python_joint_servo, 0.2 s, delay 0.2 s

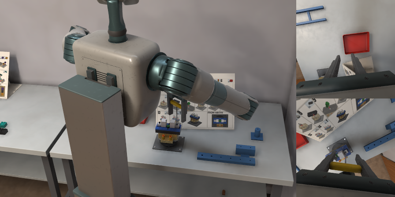R joints 51 19 -76 125 -121 110 109, 399 -27 1029, 0 0 -100, -24 -97 0, 79. L joints 71 50 -103 123 64 -74 11, 450 238 978, 0 0 -100, 92 39 0, 42. Torso joints 931. Base. Camera -837 -801 2019, 68 52 -52, 59 -81 -4
right.servo_j([0.895, 0.337, -1.323, 2.182, -2.118, 1.912, 1.908])
right.gripper.move(0.079)
left.servo_j([1.244, 0.865, -1.800, 2.145, 1.116, -1.300, 0.194])
left.gripper.move(0.042)
torso.move(0.931)
base.move(0.000, 0.000, 0.000)

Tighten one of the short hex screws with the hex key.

right.servo_j([0.776, 0.309, -1.201, 2.180, -2.201, 2.016, 2.565])
right.gripper.move(0.069)
left.servo_j([1.245, 0.866, -1.800, 2.147, 1.117, -1.302, 0.195])
torso.move(0.930)
